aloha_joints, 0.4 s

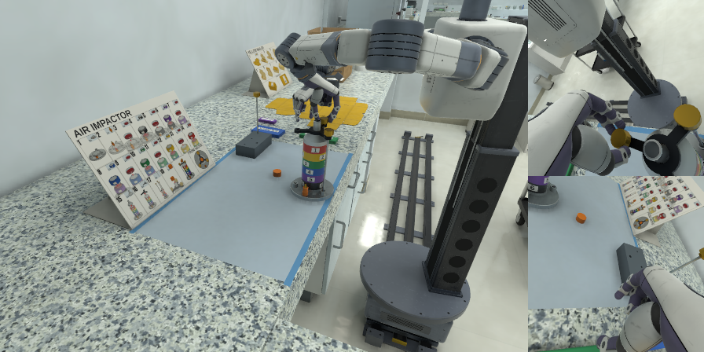R joints 76 48 -89 107 70 -48 15, 540 -110 113, 0 0 -100, 66 75 0, 37, tips 15 11 125, 15 82 125, 6 44 74, -10 40 66, -21 39 60. L joints 108 47 -111 95 137 -94 -110, 444 216 230, 0 0 -100, 89 45 0, 22, tips 15 -28 124, 24 -65 126, 6 -65 125, -10 -40 65, -21 -39 59. Torso joints 699. Base. Camera 390 1183 567, 21 -84 -49, -97 -24 0
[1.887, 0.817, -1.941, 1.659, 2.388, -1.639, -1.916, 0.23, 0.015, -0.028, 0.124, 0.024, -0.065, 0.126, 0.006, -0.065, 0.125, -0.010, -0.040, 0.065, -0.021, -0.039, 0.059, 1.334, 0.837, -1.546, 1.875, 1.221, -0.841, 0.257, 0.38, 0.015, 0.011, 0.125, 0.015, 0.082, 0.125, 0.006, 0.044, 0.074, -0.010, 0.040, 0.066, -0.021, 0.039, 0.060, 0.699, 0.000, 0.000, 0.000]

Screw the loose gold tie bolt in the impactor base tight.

[1.879, 0.794, -1.939, 1.652, 2.372, -1.670, -1.975, 0.04, 0.018, -0.056, 0.114, 0.022, -0.054, 0.121, 0.006, -0.055, 0.120, -0.010, -0.041, 0.063, -0.021, -0.039, 0.057, 1.334, 0.839, -1.545, 1.876, 1.221, -0.840, 0.256, 0.38, 0.015, 0.011, 0.125, 0.015, 0.082, 0.125, 0.006, 0.044, 0.074, -0.010, 0.040, 0.065, -0.022, 0.039, 0.059, 0.699, 0.000, 0.000, 0.000]
